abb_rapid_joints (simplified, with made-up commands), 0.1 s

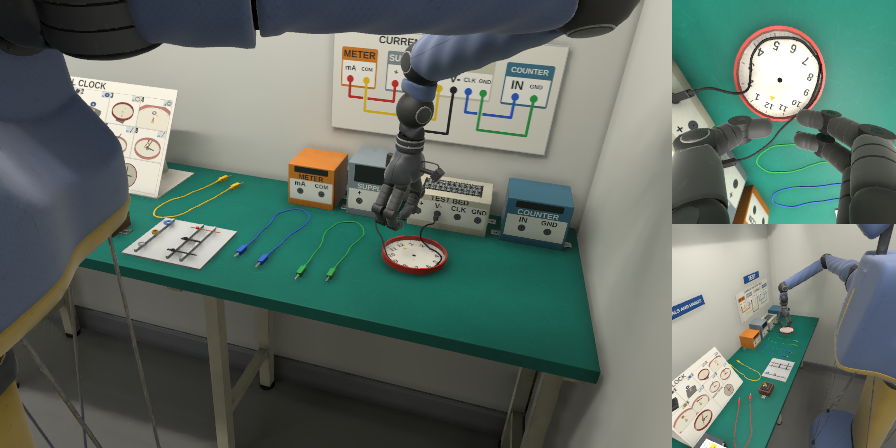R joints 101 73 -125 108 -64 -4 -29, 613 -554 86, 2 4 -100, -89 46 0, 26, tips 0 -25 159, 15 24 160, -15 23 160. Torso joints 800. Base. Camera -487 -603 660, 87 15 -47, 19 -98 4
MoveAbsJ [101.1,72.7,-124.5,108.4,-63.9,-3.6,-29.1], v10, fine, tool0;
g_MoveTo 25.7;
Set_thumb [0.0,-24.7,159.0];
Set_index [15.2,23.6,160.3];
Set_middle [-15.2,23.3,160.0];
Set_torso [799.9];
Set_base [0.0,0.0,0.0];

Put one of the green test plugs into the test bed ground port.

MoveAbsJ [98.0,73.3,-121.0,110.9,-65.6,-4.5,-42.8], v150, fine, tool0;
g_MoveTo 25.8;
Set_thumb [0.0,-24.8,158.9];
Set_index [15.2,23.7,160.2];
Set_middle [-15.2,23.4,160.0];
Set_torso [800.8];
Set_base [0.2,0.0,0.0];
